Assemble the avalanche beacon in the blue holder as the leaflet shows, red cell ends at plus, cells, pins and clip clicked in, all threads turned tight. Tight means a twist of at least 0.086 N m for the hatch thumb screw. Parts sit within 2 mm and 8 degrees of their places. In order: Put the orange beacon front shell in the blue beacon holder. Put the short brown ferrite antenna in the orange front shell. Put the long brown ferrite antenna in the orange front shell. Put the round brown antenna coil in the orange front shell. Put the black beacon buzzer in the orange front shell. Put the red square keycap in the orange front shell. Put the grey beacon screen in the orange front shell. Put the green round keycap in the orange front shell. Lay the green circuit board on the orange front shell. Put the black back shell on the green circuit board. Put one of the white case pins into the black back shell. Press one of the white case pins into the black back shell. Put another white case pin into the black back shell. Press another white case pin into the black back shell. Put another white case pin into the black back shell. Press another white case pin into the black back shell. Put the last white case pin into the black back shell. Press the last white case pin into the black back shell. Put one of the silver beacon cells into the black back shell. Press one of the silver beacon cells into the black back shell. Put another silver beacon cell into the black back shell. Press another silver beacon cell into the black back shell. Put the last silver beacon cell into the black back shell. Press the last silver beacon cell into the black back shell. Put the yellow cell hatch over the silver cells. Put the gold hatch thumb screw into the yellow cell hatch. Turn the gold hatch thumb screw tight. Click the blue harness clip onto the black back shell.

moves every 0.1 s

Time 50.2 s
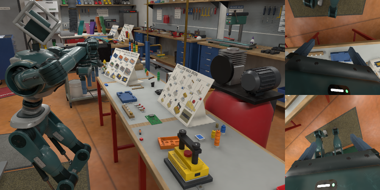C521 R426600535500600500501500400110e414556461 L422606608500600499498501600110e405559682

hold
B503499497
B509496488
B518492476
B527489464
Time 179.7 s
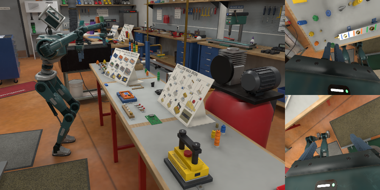C521 R370600727500600500508500400110e321569674 L394589892500600500482500402014e325554919

L513463477500499500500e517478477
L511478480
L508491486
L505498492
hold
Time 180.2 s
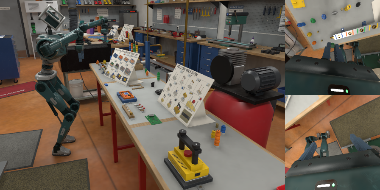C521 R370600727500600500508500400110e321569674 L398580883500600500483500402014e331548911

hold
hold
B502499498
B506496492
B512492482
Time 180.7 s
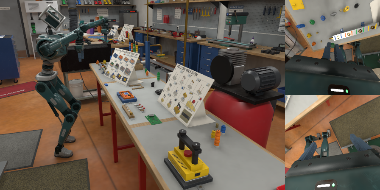C521 R370599724501600500507500400110e321569673 L401580881500600500481500402014e334548909

B519488473
B525484464
B530480456
B535476448
B540472442
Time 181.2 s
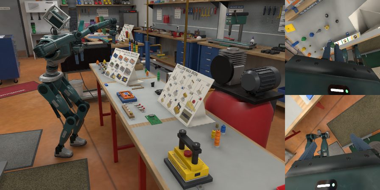C521 R373599699501600500490500400110e316569659 L429580849500600500465500406014e364548891

B543469436
B546467431
B549465427
B551463423
B552463422
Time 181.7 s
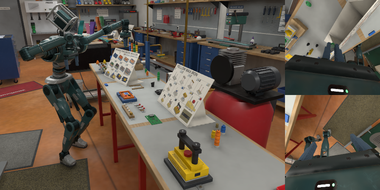C521 R368600657500600500463500407110e302569634 L463580785500600500441500420014e411548845

B553462420
B553461420
B552462421
B551463424
B549465428
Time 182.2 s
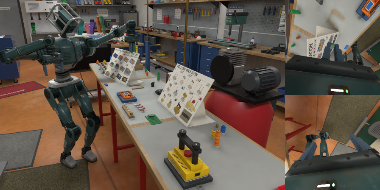C521 R350600614500600500437500422110e280569613 L478580708500600500419500441014e447548780

B546468432
B542470436
B538473443
B534477449
B529481457
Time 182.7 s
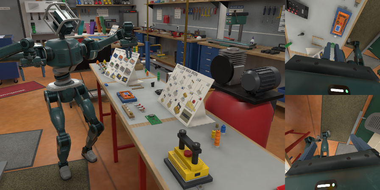C521 R328600588500600500421500438110e259569601 L475580651500600500408500460014e460548726

B524484465
B518488475
B511493484
B505497493
hold
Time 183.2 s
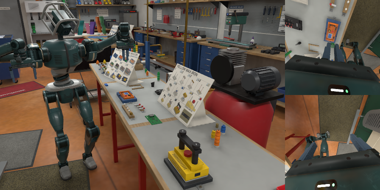C521 R320600580500600500417500444110e250569598 L471580633500600500406500467014e461548704

hold
hold
hold
L500507499
L499515497
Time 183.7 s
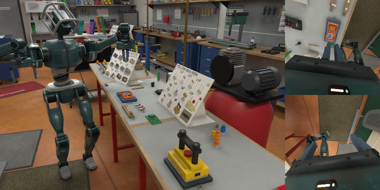C521 R320600581500600500417500444110e251569598 L471582633500600500406500467014e462548705

L499527496
L499536497500499500500
L500543498
L500545499
L499547500
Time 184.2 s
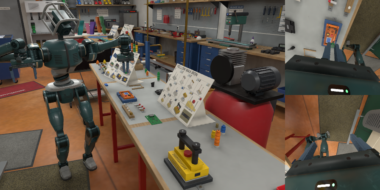C521 R320600581500600500417500444110e251569598 L470604632500600500406500466014e465556706

L499547500
L500549500e504516502
L500549500
L500548500
L500547501
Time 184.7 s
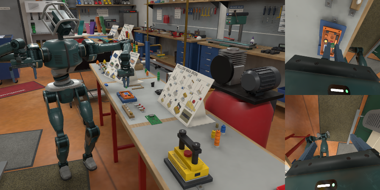C521 R320600581500600500417500444110e251569598 L470631631500600500406500466014e467566706

L500539501
L499530500
L499518500
L500509500
hold
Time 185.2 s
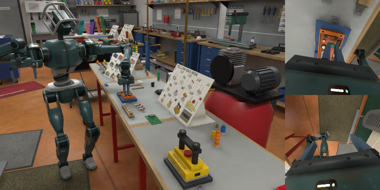C521 R320600581500600500417500444110e251569598 L470643632500600500406500466014e468572705

hold
hold
hold
hold
L500500500
